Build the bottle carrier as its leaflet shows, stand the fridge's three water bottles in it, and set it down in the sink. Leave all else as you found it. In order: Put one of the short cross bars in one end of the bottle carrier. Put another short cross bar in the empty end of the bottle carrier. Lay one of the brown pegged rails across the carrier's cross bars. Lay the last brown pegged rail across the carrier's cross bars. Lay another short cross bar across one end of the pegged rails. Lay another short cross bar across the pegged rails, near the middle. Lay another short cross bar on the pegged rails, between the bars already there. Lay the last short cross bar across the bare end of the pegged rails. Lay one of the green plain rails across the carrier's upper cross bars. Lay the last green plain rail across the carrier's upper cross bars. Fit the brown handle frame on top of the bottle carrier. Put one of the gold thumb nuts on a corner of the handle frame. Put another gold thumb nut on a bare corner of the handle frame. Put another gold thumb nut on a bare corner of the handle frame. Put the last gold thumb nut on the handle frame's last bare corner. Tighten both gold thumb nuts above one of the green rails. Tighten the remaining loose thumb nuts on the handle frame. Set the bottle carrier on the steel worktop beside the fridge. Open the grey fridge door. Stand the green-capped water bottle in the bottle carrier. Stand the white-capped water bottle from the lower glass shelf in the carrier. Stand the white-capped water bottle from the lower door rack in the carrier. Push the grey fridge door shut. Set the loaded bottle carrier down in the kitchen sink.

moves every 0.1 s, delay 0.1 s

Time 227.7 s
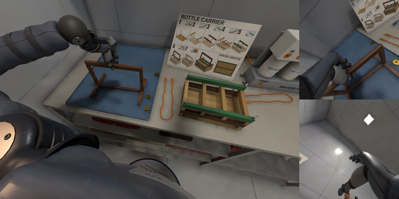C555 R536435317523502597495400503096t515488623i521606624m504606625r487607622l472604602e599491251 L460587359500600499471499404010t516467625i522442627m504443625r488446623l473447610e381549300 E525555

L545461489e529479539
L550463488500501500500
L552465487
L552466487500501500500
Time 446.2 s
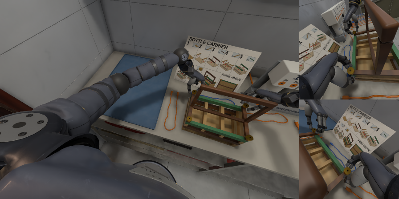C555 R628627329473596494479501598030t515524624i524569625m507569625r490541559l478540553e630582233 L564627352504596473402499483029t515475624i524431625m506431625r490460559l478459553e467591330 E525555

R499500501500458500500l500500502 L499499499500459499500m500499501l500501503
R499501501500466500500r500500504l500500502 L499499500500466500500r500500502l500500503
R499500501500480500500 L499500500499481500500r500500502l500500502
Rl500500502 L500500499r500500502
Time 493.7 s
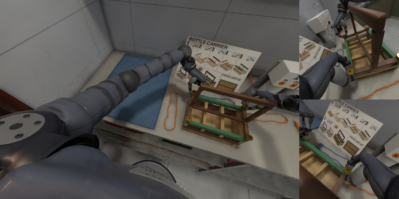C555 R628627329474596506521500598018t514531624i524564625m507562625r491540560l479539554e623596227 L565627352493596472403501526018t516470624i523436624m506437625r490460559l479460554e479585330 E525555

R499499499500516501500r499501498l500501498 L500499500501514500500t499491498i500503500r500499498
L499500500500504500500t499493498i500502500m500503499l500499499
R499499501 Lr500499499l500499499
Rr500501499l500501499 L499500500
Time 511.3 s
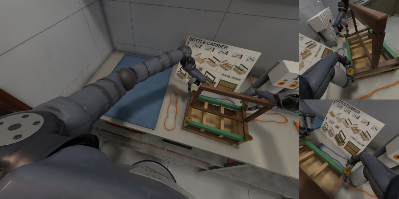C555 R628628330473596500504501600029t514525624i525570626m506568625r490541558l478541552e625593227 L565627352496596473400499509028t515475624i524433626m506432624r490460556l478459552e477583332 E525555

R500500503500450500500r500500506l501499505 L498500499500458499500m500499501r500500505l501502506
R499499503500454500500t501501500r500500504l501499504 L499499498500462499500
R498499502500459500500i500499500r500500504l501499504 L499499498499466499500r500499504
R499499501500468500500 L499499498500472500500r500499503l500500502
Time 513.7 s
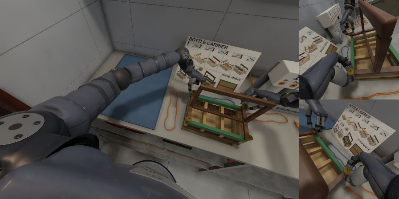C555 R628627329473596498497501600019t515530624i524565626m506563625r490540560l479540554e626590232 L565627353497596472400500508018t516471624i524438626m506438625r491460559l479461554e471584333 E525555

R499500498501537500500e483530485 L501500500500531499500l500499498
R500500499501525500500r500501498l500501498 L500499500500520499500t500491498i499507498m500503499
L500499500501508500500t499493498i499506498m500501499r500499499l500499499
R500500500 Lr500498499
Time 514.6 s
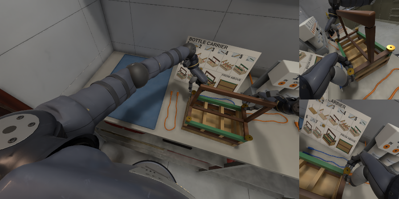C555 R628627329475596511539499592019t515529624i524564625m506562625r490541557l478541551e621599223 L565627352488596475410500543019t515471624i524437626m506437625r490458556l478458551e489576329 E525555

R500500502500495500500t500499500i500502500m500502500 L499500500500494500500t500502500i500499500m500499499
R500500502500489500500t500498500i500503500m500503500 L499500500500489500500t500503500i500497500m500497500
R499501502500479500500t499497500i500504500m500504500 L498500501500482500500t500504500i500496500m500496500
R500501502499466500500m500503500 L498500501500473500500i500496500m500496500
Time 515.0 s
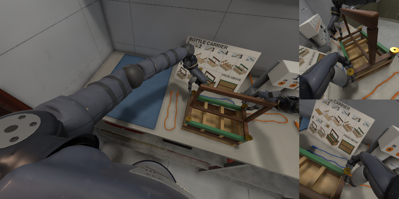C555 R628627330474596508528500596024t515526624i524566625m506565625r490541557l478541551e622598225 L565627352491596474405500532024t515474624i524435626m506435625r490458556l478458551e485578331 E525555

R501501502499456500500t499498500m500502500 L498500500500466500500t500501500i500496500r500501502l500502504
R500501503500450500500m500502500r500500501l500499501 L498500500499463500500m500498501r500502506l500501503
R499499503501449500500m500502500r500500502l501498502 L498500499499462499500r500500505l501502506e462508503
R499498502501464501500m500502500r500500504l500499503 L499500498500474499500r500501503l501501504
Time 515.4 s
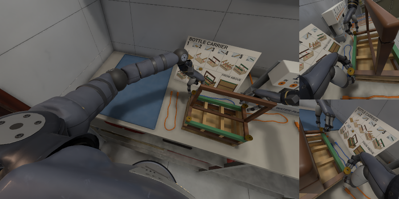C555 R628628330475596490464501593029t515524624i524569625m506568625r490541557l478541552e622592238 L564627353504596473401499483030t515476624i524430626m506431625r490459560l478460554e467585333 E525555

R500498500501485500500i500501500r500499503 L500499498500489499500r500500502l501501504
Rr500499506l500499505 Lr500500502
Rl501499504 L501499499r500500502
Rr500500504l501500504 Lr500500502l500500501
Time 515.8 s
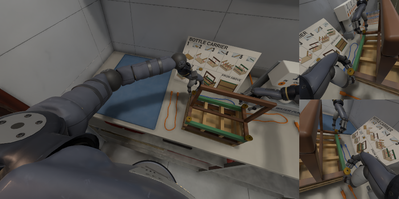C555 R628627330477596485444500583030t515524624i524570625m506569625r490540563l478539556e621587249 L565628352510596474406501467030t515476624i524430626m506431626r490459564l479461559e461586333 E525555

Rl501500502
R499500501r500500501 Lr500500502
Rl500500501 L499500501r500501501
hold
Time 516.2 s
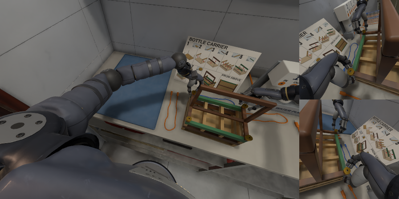C555 R628628330477596485445500583030t515524624i524570625m506569625r490540566l479539559e621587248 L565627352509596474405500467030t515476624i524430626m506431626r490459566l479461560e462586333 E525555

hold
hold
R499500500499500500500t500502500i500498500m500498500 L499500499500500501500t500498500i500504500m500503500
Rt500505500i500495500m500495500 Lt500495500i500506500m500505500
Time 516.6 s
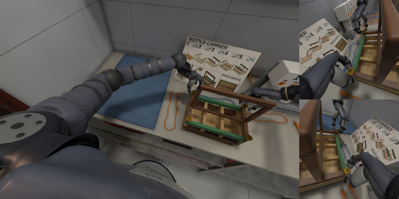C555 R628628330477596485445500583030t515524624i524570625m506569625r490540566l479539560e620587249 L564628353509596474405500467030t515476624i524430626m506431626r490460566l479461560e461586333 E525555

R499500500499501500500 L500500499500501500500i500506500m500506500
R500500500t500504500i500495500m500495500 Lt500496500i500507500m500506500
R500500500500501500500t500499500i500495500m500495500 L500500500500502500500t500496500i500501499m500501499
R500500500500503500500i500497500m500495500 L500500500500503500500t500499500i499503499m500502499
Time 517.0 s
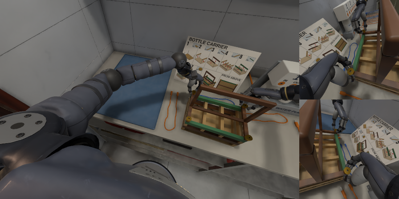C555 R628628330477596484445501584021t515528624i524564626m506564625r490540566l479539560e620587249 L564628352509596474405500468020t515471624i524436626m506436626r490460566l479461560e461586333 E525555

R500500498500510500500t501504499i499499499m500499499 L500500500500510500500t500495498i499505498m500504498r500500499l500500499
R501500497500519500500t501510498i499498499m500499499r500500498l500500498 L501500500500518500500t501491497i499508498m500506498r500500497l501500497
R502500496500534500500t502514497i499496499m500497498r500500497l501500497 L502500499500528501500t501490497i499509498m500506498
R500500496500545500500m499495498r500500497e504522452 L502500499500535501500r500500497l501499497
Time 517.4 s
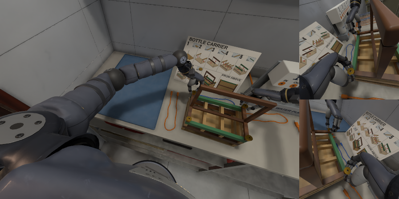C555 R628628330474596489464501593020t515529624i524564625m507563625r490540565l478539558e622590243 L565628352503596473401500487018t516470624i524436626m506438625r490460564l479461558e465585333 E525555

R499500497501547500500i499493498m499494497r500500497l501501497e492530461 L502500499500535500500r500500497l501499497
R499500498501545500500r500500497e479536477 L501500499500533500500r500500497
R499500498500538500500m500494498r500500497l500500498e478531489 L500500499500527500500m500504499r500500497l500500498
R499500499500521500500r500500497l500500498 L500499499500515500500
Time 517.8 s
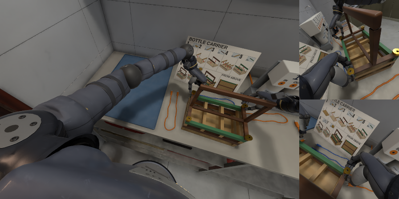C555 R628627329474596508529500596018t513530624i524564626m506562625r490540561l479540555e619602228 L565628353490596474406499535018t516471624i524437626m506438625r490460560l479460554e483579331 E525555

R500500500500507500500 L500499500500505500500i498507498m500503499r500499497l500500498
Rr500501497l500501498 L499500500
hold
R499500501t502507499i499496499m500497499r500500499 Lt500494499i500504499m500502500
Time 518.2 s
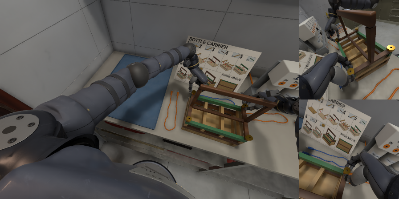C555 R628627329475596510540500592018t514530624i524564626m506562625r490541558l479540553e616605226 L565627352488596475410500543018t516471624i524437626m506438625r490459557l479460552e490575329 E525555

R499500501500498500500t500501500i500499500m500499500r500499501l500499501 L499500500500498500500t500499500i500501500m500501500r500500501
R499501502500495500500t500499500i500501500m500501500 L498500500501495500500t500501500i500499500m500499500l500500501
R499501502500489500500t500498500i500503500m500503500r500500501 L498500500501489500500t500502500i500497500m500497500
R499501502500480500500t500497500i500504500m500504500 L498500501500481500500t500503500i500496500m500496500
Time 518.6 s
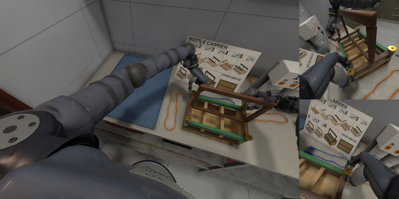C555 R627627330474596509535501594021t514527625i524564626m506563625r490540558l478540553e616605227 L565627352489596475408500539021t515472624i524436626m506437625r491459558l479460553e487576330 E525555

R500501502500464501500t500496500i500505500m500506500r500500502l501500501 L498501501500471500500t500505500i500494500m500494500r500501501l500500501
R501501502500452501500r500500503l501500502 L497501501500464500500t500502500r500500503l500500503
R501501503500448501500t499496500r500500504l500500502 L497500500500462500500t500501500i500498499r500500504l500500503e454511506
R499499503501450500500t500499500r500501503 L498499500500463499500r500501503l500500503
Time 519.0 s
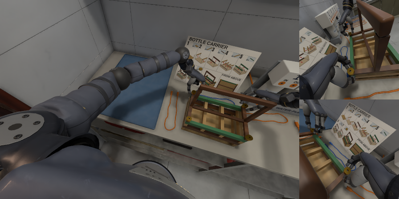C555 R628628330473596493480501598031t514524625i524569626m506569625r490540561l479540555e619599236 L564627353500596473400499496031t515476624i524430626m506431625r491460560l478460555e471584333 E525555

R498498502501465500500t501501500r500501503l500500502 L499499499500474499500r500500502l500500503
R499499500501485500500i499500500r500500502 L500500498499489499500r500500502l500500502
Rr500500502l500500502 Ll500500502
Rr500500502l500500502 Lr499500502
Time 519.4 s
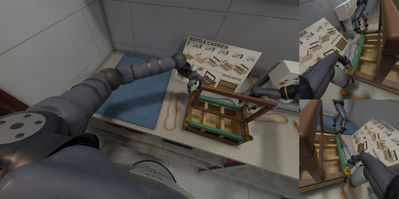C555 R627627330477596484443500582031t515524625i524570626m506569625r490540564l478540557e618589251 L564627352510596474406500466031t515476624i524430625m506431625r491460564l478460558e461585334 E525555

hold
Lr500500502
Rt500506500i500494500m500496500l501500501 Lt500495500i500504500m500505500
R501500500 L499499501500500501500
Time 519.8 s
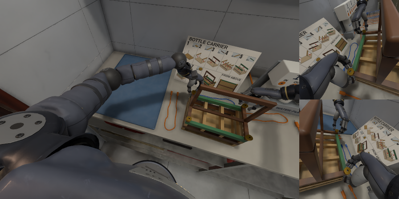C555 R627627330477596484443500582030t515524625i523570626m506569625r490540566l478539559e618589251 L564627352509596474406500467030t515476624i524430625m506431625r490460566l478460559e461585334 E525555

R501500499500501499500t500505500i500494500m500496500 Lt500495500i500504500m500505500
Rt500499500i500494500m500495500 L500500500501501500500t500496500i500504500m500505500
R500500500500501500500i500499499 Lt500496500i500504500m500505500
R500500500500501500500i500499499m500495500 L500500500500501500500t500500499i499500500m500501500
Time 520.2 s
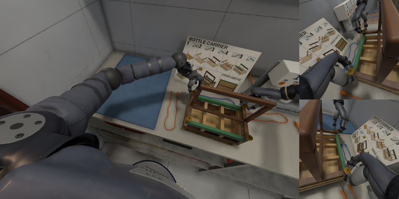C555 R628627330478596484444500583021t515528625i524564626m506563625r490540566l479539559e618589250 L564627352509596474405500467020t515471625i524435625m506437626r490460566l478460559e461585334 E525555

R501500499500505500500t500505499i500495499m500499500 L500500500500505501500t500496498i499502499m500502498r500500499
R501500498500512500500t500510498i499493499m500498499r500500498l500500499 L501501500500513501500t500491498i499504499m500504498r500500497l501500498
R501500498500524500500m500498498r500500497l500500497 L501500500500521500500t500489497i499506498m500506497
R501500497500540500500t501508498i499493498m500496498 L502500500500531500500m500505498r500500497l501499497
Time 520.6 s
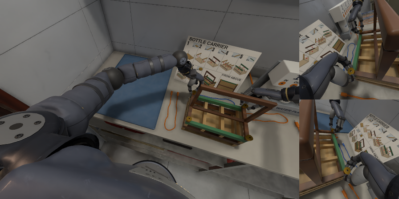C555 R628627330476596487455501589019t514529624i524563626m506563626r490540565l479539559e619591247 L564627353505596473402499480019t516470624i524435625m506438625r490460564l479460558e464585334 E525555

R501500496500550500500t503508498r500500497l500500498e497529453 L502500500499537500500r500500497
R500500496501549500500t503510498i499492498r500500497l501501498e486531465 L502500500500536500500r500500497l500500498
R499500497501545500500t503511498m500495498l501501498e482528478 L502500500500533500500r500500497l500500498
R499500499501532500500t503511497i498491497r500500497l500501498 L501500499500523500500
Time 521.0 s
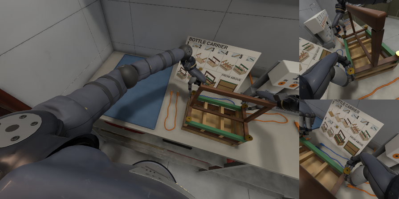C555 R628628329474596505521500598018t514530624i525563626m506562625r491540561l479540555e617603231 L565628353491596474404499529018t517470624i523435625m506438625r490460561l479460555e479580332 E525555

R499500500l500500498 L500500499500511500500t498490498m500504499r500499497l500499498
R499501501500503500500t505510497r499500497l500500498
hold
Ri498493498m500497499l500500499 Lt498490497i500505499m500503499l500500499
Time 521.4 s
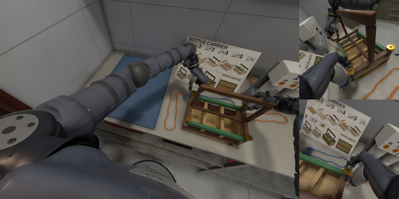C555 R628627329476596511540500592018t513529624i525562626m506561625r490540558l479541553e614607227 L565627352488596475410500544018t516470624i523435625m506438625r491459558l479459553e490575329 E525555

R499501500500499501500t502505499i499497499m500499499 L499500500501498500500t499496499i500502500m500502500
R499501501500498501500t499500500i500501500m500501500r501500501l500500501 L499500500501497500500t500501500i500499500m500499500l500500501
R500501501500493500500t500498500i500502500m500502500 L499500500500493500500t500502500i500498500m500498500l500500501
R500501501500487500500t500497500i500503500m500503500 L498501500500487500500t500503500i500497500m500497500
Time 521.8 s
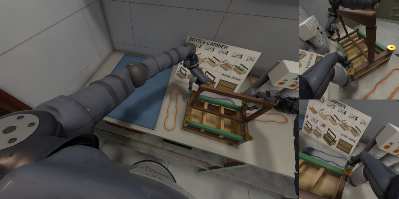C555 R628627329475596510538500593020t513528624i525563626m506562625r490540558l478541553e614607228 L565627352488596475409499541020t516472625i524435625m506438625r491459557l478459553e488576330 E525555

R500501502499473500500t500496500i500504500m500504500 L497501501500476500500t500503500i500496500m500496500
R500501503499457500500t500495500i500506499m500505500r500500502l500500502e514475524 L497501502501464500500i500499500
R500501503500449500500t500494500m500504500r500499503 L497501502500459500500t500502500m500496500r500500502l500500501
R500500503501448501500i499502500m500503501r499501504 L498501499500459500500i499500500r500501504l501502503
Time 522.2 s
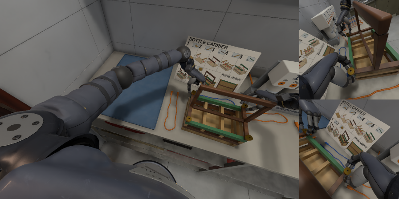C555 R628628330473596496492502600029t514524624i525569625m506567625r491540560l478541554e618601234 L564627353498596473400499502027t516475625i524432625m506433625r491459558l478459553e474582333 E525555

R499498503501453501500t501501500r499501503l500500502 L499500498500464499500t499501500i500499500m501498500l500501503e472517496
R500497501501472500500r499501503 L500498498500478499500r500500505
R500499499500490500500r500500502l500500502 Lr499499504l500500502
Rr500500502l500500502 L500499500r499499503
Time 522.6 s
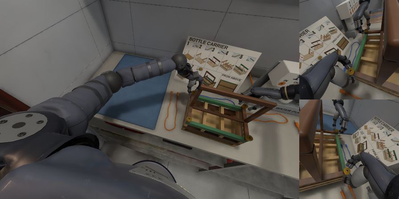C555 R628627330478596484442501581031t515523624i524570626m506569625r490541564l478541557e618589251 L564628352510596475408499461030t515476625i524431625m506431625r491460563l478460556e461588332 E525555

Lr500500502l501501503
hold
Ri500499500m500499500l501499502 Lt500499500m500501500r500500501
Rt500504501i500494500m500495500 L499500500499500499500t500494500i500504500m500505500
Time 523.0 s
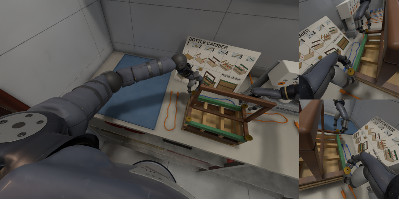C555 R628628330478596483442501581031t515524624i524569626m506569626r490541565l478540558e618589252 L564628352510596475408499461030t515476625i524431625m507431625r490460566l479461559e461588333 E525555

R500500500501501500500m500495500l501499501 L500500499
Rt500505500i500494500m500494500 L500500499500501499500t500495500i500504500m500505500
R500500500500501500500t500506500i500494500m500494500 L500500499500501499500t500500499i500504500m500505500
Rt500506500i500499500m500494500 Li500504500m499500500
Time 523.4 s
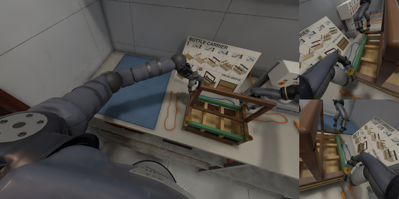C555 R628628330477596484442500582021t515528625i524564626m506563626r490541566l479539560e618589251 L564628352511596474408500462021t515471625i524435625m507436626r490460566l479461559e461588332 E525555

R500500500500502500500t500502499i499497499m500499499 L500500500500502500500t500496499i500501500m500501499
R500500499500507500500t501507497i499495498m500498498r500500499l500500499 L500500500500507500500t501490498i499502499m500503498r500500498l500500499
R501500498500515500500t501511496i499493498m500496497r500500497l500500497 L501500500500515500500m500504498r500500497l501500497
R501501498500528500500t502509498i499495499 L502500501500525500500i499503499r500500497
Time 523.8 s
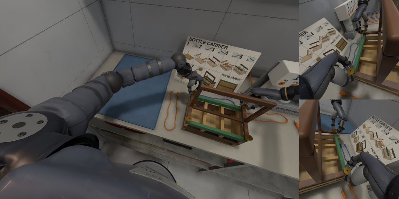C555 R628628330476596486449500586019t514529624i524563626m506562625r490541565l479539559e618590250 L564628352509596473405500469019t516470624i524435625m506436625r490460565l479461559e461588332 E525555

R501500497500543499500r500500497l501500497 L503500501500535500500t499492498m500504499r500500497l501500497
R500500497500549500500r500500497e497528454 L503499500500539500500t497492498r500500497
R500500497501547500500t504510498i499494498l501501498e490527466 L503499500501537500500t495491498i500504499r500500497l500500498
R500500498501543500500t505511497i499493498m499494498r500500497l500500498 L502500501501533500500t496489497m500504499r500500497l500500498
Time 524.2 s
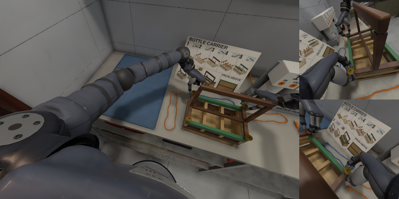C555 R628627330473596501506500600018t512530624i524563626m507562625r490540561l479539555e618600234 L565628353495596472402500517019t518470624i523436625m506437625r490460561l479461555e474584332 E525555

R499500499501530501500l500500498 L501499500500523499500t496488497i500504499l500500498
R499501500500514501500i498492497r500501497l500500498 L501499500500511499500r500499497l500499498
Rt507511497l500501498
R499501501500500500500t508511497m500497499 Lt496489497l500499499
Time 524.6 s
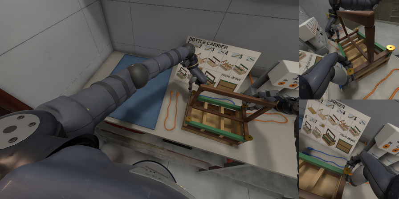C555 R628627329475596511540500591016t511530624i525563626m506560624r490541558l479540553e615606227 L565627353489596474410501543018t517470625i524437625m506437625r490460558l479460553e489576329 E525555

Rr500501499l500501499
R499501501t508510498i498493498 Lt495489496m500505498r499499499l500499499
R499501502500499500500t503504499i499497499m500499499
R499501502500498500500t500499500i500501500m500501500r500499500
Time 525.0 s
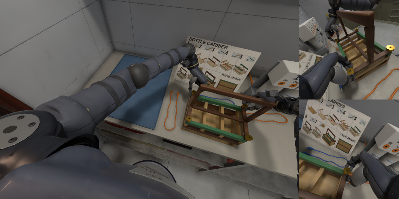C555 R628627329475596511540499592017t511530624i524563626m506560625r490542557l478541552e615606227 L565627353489596474410501543018t516470624i524437625m506437625r490459557l478459552e490576329 E525555

R499501502500493501500t500498500i500502500m500502500 Lr500498499l500499499
R499501502500487501500t500497500i500503500m500503500
R499501502500480500500t500497500i500504500m500504500
R500501501500473500500t502496500i500505499m500507500r500500503l501498502
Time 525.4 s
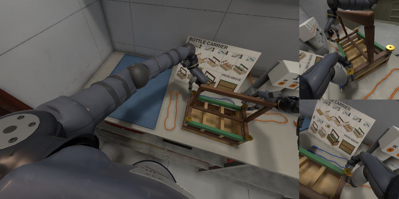C555 R628627330474596508527500596023t511527624i524566626m506563624r490541557l478541552e616605228 L565627352489596474410501543018t516470624i524437625m506437625r490457556l478458551e490576329 E525555

R501501501500478500500t503495501i500504500m500506501r500499504l501497503
R501500501500490500500t504495501i500502500m501504501l500499505
Rt503499500r500500505l500500504
Rt502501500
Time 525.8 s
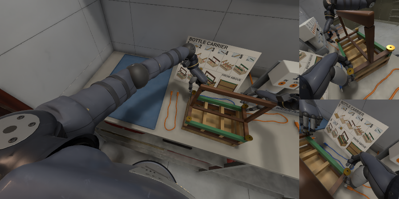C555 R628627330473596501503500600033t515522624i524570625m506569625r491540561l479539556e618601233 L565627352489596474410501543018t516470624i524437625m506437625r490457556l478458550e490576329 E525555

Rt500503500i499498500m500498500r499500504l500500503
R500500499t500505500i499495500m500495500
R500501498500501500500i500495500m500495500 Lt495489497
Rt500504500i500495500m500495500r500500501
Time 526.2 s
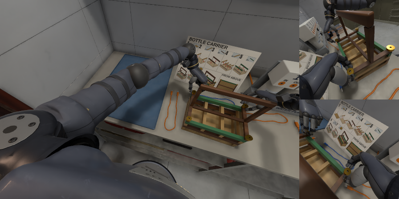C555 R628627330473596501503500600026t515526624i523567625m506566625r490540566l478539559e618601232 L565627353489596474410501543018t515470624i524437625m506436625r490457556l478458550e490576329 E525555

R500501499500501500500t499504500i500495500m500495500
Rt499504500i500499500m500499500
R500501500500502501500t500505500
R500501499500508501500t500502499i500497499m500497499 L500500500
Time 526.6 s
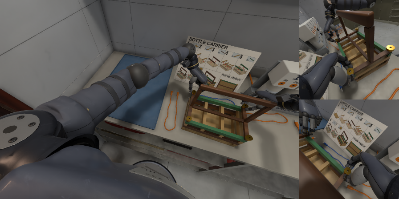C555 R628627329473596501504500600021t515528625i524564626m506564626r490540566l478539559e618602232 L565627353489596474410501543018t515470624i524437625m506436625r490457556l478458550e490576329 E525555

R500501499500515500500t501506498i499494498m500495498r500500499l501500499
R499501499500521500500t502510497i499492498m499493497r500500497l501500497
R499501499500524500500t502511497m499492497
R500501499500518500500t504510497r500500497l501500497
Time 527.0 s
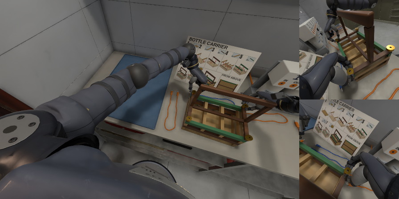C555 R628627329473596507528500596019t513530624i524563625m506563626r490540564l479539557e617604229 L565627352489596474410501543018t515470624i524437625m506436625r490457556l478458550e490576329 E525555

Rt505510498r500500497
R500501500500502500500r500500497l501501498
Rr500500497l500500498
Rt505509498m500493497l500500498
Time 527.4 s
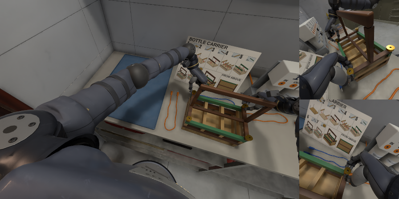C555 R628627329474596510538500592018t513530624i524562625m506563626r490540561l479540555e616606227 L565627352489596475410501543018t514470624i524437625m506436625r490457556l478458550e490576329 E525555

Rt502504499i499497499m500497499r500500499l501500500
Rt500499500i500501500m500501500r500500502l500500501
Rt500498500i500502500m500502500r500500502
Rt500497500i500503500m500503500l500500501
Rt500496500i500504500m500504500
Rt501494501i500505500m500504500r500500502l501500502
Rt502493501l500500502
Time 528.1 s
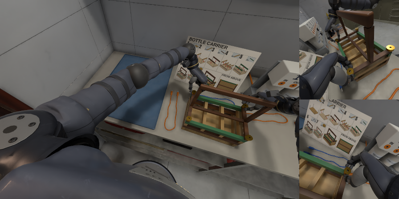C555 R628627329474596510538500592024t513528623i524566626m506567626r490539561l479539555e616606227 L565627353489596475410501543018t514470624i524437625m506436625r490457556l478458550e490576329 E525555

Rt502493501i499502500r500500502l500500503 Lt497490497
Rt502494501r500500502
Rt502495501l500500502
Rr500500502
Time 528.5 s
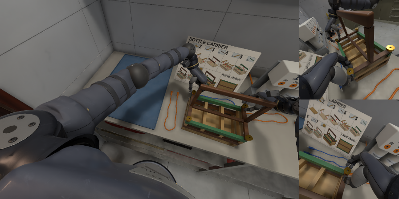C555 R628627329474596510539500592033t515522624i524570626m506569626r490539564l479539558e616606227 L565627353489596475410501543018t514470624i524437625m506436625r490457556l478458550e490576329 E525555

Rr500501501
Rt500498500r500501501
hold
Rt500499500
hold
Rt499500500
R500501501501499500500
R500501502501497500500
R500501502500493500500t499501500
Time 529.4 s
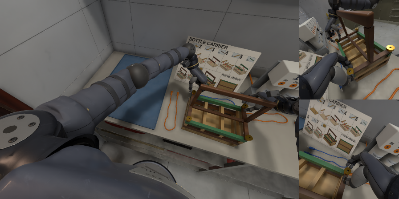C555 R628627329474596511538500593034t516520624i523570626m506569626r490540566l478539559e616606227 L565627353489596475410501543018t514470624i524437625m506436625r490457556l478458550e490576329 E525555

R500501502500487499500
R501502502500474499500t499502500
R501502502500460500500t498503500
R502502503500452500500
